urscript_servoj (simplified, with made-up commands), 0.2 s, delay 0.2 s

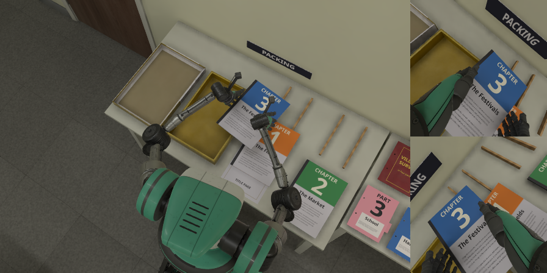R joints 62 3 -50 77 30 -89 139, 612 86 904, 31 71 -64, 27 -71 -65, 31, tips 56 104 74, 27 145 95, 4 154 102, -18 145 97, -40 124 84. L joints 62 37 -46 84 63 -80 102, 623 138 910, 5 -78 -63, -49 -57 66, 30, tips 56 -104 75, 27 -145 95, 4 -153 102, -18 -144 98, -40 -122 85. Torso joints 233. Base. Camera -118 -224 2639, 28 25 -93, 51 -86 -7
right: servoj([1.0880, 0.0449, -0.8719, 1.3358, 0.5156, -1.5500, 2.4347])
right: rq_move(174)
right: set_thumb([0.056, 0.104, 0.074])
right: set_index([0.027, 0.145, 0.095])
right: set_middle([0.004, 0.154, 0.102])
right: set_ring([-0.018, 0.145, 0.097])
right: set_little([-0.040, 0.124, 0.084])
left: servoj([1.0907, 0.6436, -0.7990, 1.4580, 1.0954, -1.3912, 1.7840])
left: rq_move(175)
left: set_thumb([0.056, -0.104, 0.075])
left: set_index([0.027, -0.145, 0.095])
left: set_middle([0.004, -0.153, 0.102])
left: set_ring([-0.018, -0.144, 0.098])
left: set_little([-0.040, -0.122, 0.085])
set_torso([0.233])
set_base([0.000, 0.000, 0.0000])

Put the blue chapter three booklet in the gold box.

right: servoj([1.0799, 0.0437, -0.8648, 1.3422, 0.5260, -1.5220, 2.4289])
right: rq_move(214)
right: set_thumb([0.056, 0.104, 0.075])
right: set_middle([0.006, 0.140, 0.115])
right: set_ring([-0.017, 0.139, 0.104])
left: servoj([1.0834, 0.6352, -0.7919, 1.4576, 1.1185, -1.3789, 1.7754])
left: rq_move(213)
left: set_middle([0.006, -0.142, 0.114])
left: set_ring([-0.016, -0.136, 0.106])
set_base([-0.005, 0.011, 0.0118])
